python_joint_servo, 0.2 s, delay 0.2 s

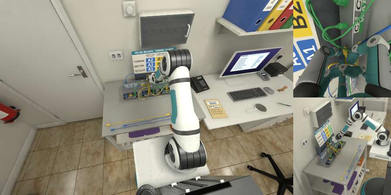R joints 4 48 99 -9 -14 -117, 783 -38 972, 72 -1 -69, -37 84 -40, 26, tips 0 -17 146, 26 -8 108, 16 21 108, -11 16 146, 20 7 93. Torso joints 795. Base. Camera 15 172 1732, 58 -12 -81, -20 -98 0
arm.servo_j([0.066, 0.846, 1.725, -0.156, -0.239, -2.042])
arm.gripper.move(0.026)
arm.move_thumb(0.000, -0.017, 0.146)
arm.move_index(0.026, -0.008, 0.108)
arm.move_middle(0.016, 0.021, 0.108)
arm.move_ring(-0.011, 0.016, 0.146)
arm.move_little(0.020, 0.007, 0.093)
torso.move(0.795)
base.move(0.000, 0.000, 0.000)

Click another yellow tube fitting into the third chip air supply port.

arm.servo_j([0.066, 0.825, 1.687, -0.366, -0.099, -2.102])
arm.gripper.move(0.027)
arm.move_thumb(0.000, -0.017, 0.145)
arm.move_index(0.026, -0.008, 0.109)
arm.move_middle(0.016, 0.022, 0.108)
arm.move_ring(-0.012, 0.016, 0.146)
arm.move_little(0.020, 0.007, 0.094)
